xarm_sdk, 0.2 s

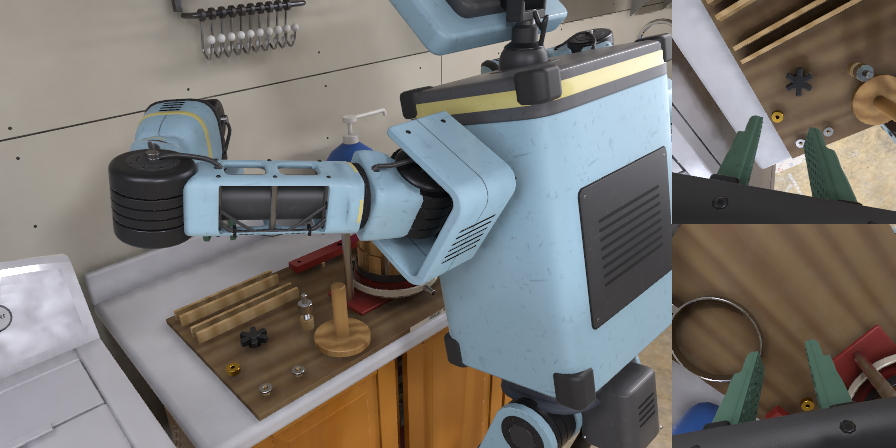R 397 -284 176, -1 1 -100, -85 53 2, 38. L 400 377 264, 1 0 -100, -64 -77 -1, 38. Base. Camera -461 747 679, 73 -54 -42, -62 -78 -8
right.set_servo_cartesian([397.2, -284.0, 175.8, 179.0, 0.4, -121.8])
right.set_gripper_position(291)
left.set_servo_cartesian([400.0, 377.1, 264.2, -179.4, -0.5, -39.5])
left.set_gripper_position(293)
base.move(0.0, 0.0, 0.0)

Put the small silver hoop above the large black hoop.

right.set_servo_cartesian([436.2, -330.9, 164.1, 179.6, 0.1, -112.1])
left.set_servo_cartesian([400.1, 377.1, 263.4, -179.5, -0.4, -39.5])
base.move(-0.2, -0.2, 0.0)
